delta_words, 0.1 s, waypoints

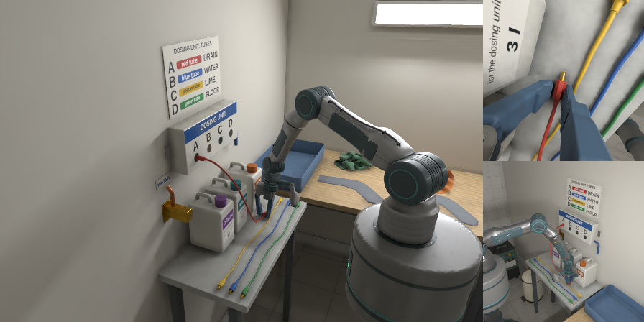R 101 896 1327, -11 99 -3, 94 9 -34, 21. Base. Camera 1712, -1 43 90, 100 1 0

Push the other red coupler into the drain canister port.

R right 0 tipaway 0 close 21 B500500500
